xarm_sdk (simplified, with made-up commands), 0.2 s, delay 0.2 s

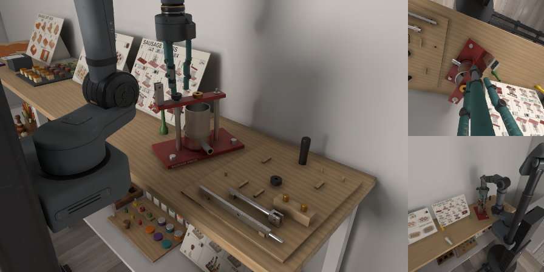R 424 79 236, 0 0 -100, -87 50 -1, 40. Base. Camera -152 -612 546, 62 62 -47, 71 -71 0
arm.set_servo_cartesian([424.4, 78.8, 236.5, -179.7, 0.0, -119.9])
arm.set_gripper_position(266)
base.move(0.0, 0.0, 0.0)

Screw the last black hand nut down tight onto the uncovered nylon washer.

arm.set_servo_cartesian([437.7, 19.4, 240.7, -180.1, 0.3, -90.1])
arm.set_gripper_position(332)
base.move(0.0, 0.1, 0.0)
